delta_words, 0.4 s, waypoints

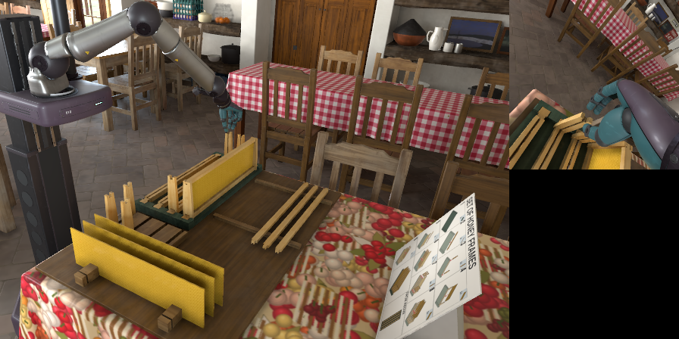R -76 583 1521, 6 100 3, 45 -5 89, 24, tips 15 28 124, 24 66 125, 7 66 125, -10 40 62, -22 40 55. Base. Camera 1526, 2 45 89, 100 -5 0

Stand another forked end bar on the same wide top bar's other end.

R left 72 up 30 near 146 cw 22 tipleft 1 open 1t500500500i500500500m500500500r500500503l500500503 B500500500
